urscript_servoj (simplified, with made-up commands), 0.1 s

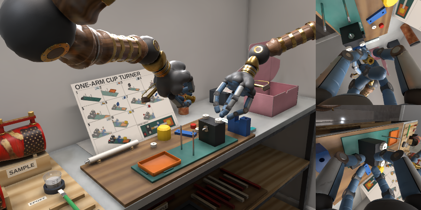R joints 75 62 -126 104 97 -39 -25, 507 -158 122, 4 71 -71, 73 46 50, 30, tips 0 -25 179, 33 0 179, 0 25 179, -25 0 179. L joints 58 60 -116 112 72 -37 -99, 551 -4 211, 11 -71 -70, 89 38 -25, 0, tips 0 29 179, 16 0 179, 0 26 114, -18 1 179. Torso joints 564. Base. Camera -145 686 515, 74 -59 -32, -63 -77 -5
right: servoj([1.3021, 1.0860, -2.2017, 1.8106, 1.6970, -0.6737, -0.4365])
right: rq_move(216)
right: set_thumb([0.000, -0.025, 0.179])
right: set_index([0.033, 0.000, 0.179])
right: set_middle([0.000, 0.025, 0.179])
right: set_ring([-0.025, 0.000, 0.179])
left: servoj([1.0201, 1.0519, -2.0273, 1.9584, 1.2649, -0.6544, -1.7202])
left: rq_move(255)
left: set_thumb([0.000, 0.029, 0.179])
left: set_index([0.016, 0.000, 0.179])
left: set_middle([0.000, 0.026, 0.114])
left: set_ring([-0.018, 0.001, 0.179])
set_torso([0.564])
set_base([0.000, 0.000, 0.0000])

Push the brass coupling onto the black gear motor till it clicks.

right: servoj([1.2955, 1.0850, -2.2016, 1.8037, 1.6993, -0.6819, -0.4391])
right: rq_move(217)
right: set_thumb([0.000, -0.024, 0.179])
right: set_index([0.025, 0.000, 0.179])
right: set_middle([0.000, 0.025, 0.178])
right: set_ring([-0.024, 0.000, 0.179])
left: servoj([1.0616, 1.0060, -2.0089, 1.9466, 1.3706, -0.6943, -1.5524])
left: set_index([0.011, 0.001, 0.177])
left: set_middle([0.000, 0.026, 0.113])
left: set_ring([-0.013, 0.001, 0.177])
